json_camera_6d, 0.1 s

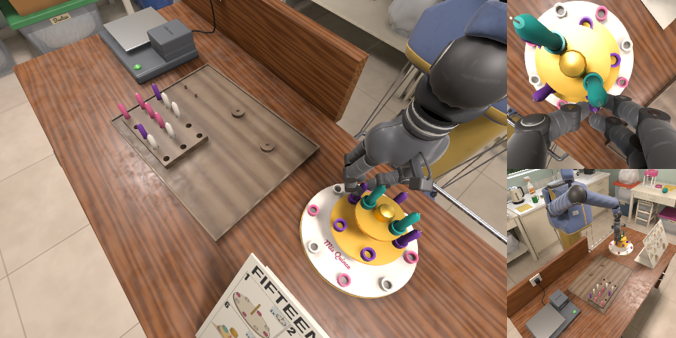R 223 26 496, -4 49 87, -99 -13 3, 2, tips 0 -13 177, 15 17 179, -15 8 176. Camera 594, 0 -50 -86
{"arm": {"position": [0.223, 0.026, 0.496], "rotation": [-0.124, 0.861, -0.493, -0.991, -0.128, 0.026], "gripper": 0.002, "thumb": [0.000, -0.013, 0.177], "index": [0.015, 0.017, 0.179], "middle": [-0.015, 0.008, 0.176]}}

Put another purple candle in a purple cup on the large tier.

{"arm": {"position": [0.223, 0.026, 0.496], "rotation": [-0.124, 0.861, -0.493, -0.991, -0.128, 0.026], "gripper": 0.006, "thumb": [0.000, -0.015, 0.177], "index": [0.015, 0.019, 0.179], "middle": [-0.015, 0.011, 0.176]}}
